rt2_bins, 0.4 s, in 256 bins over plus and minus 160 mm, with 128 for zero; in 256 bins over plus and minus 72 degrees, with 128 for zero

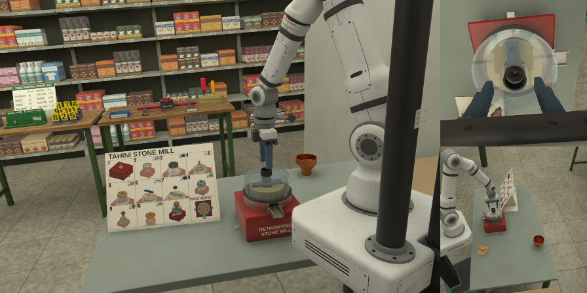R 424 66 235, 0 1 -100, -93 38 0, 58. Base. Camera -403 692 648, 83 -46 -32, -50 -86 -8

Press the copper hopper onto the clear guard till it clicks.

0 155 79 137 128 127 128 0 128 128 128
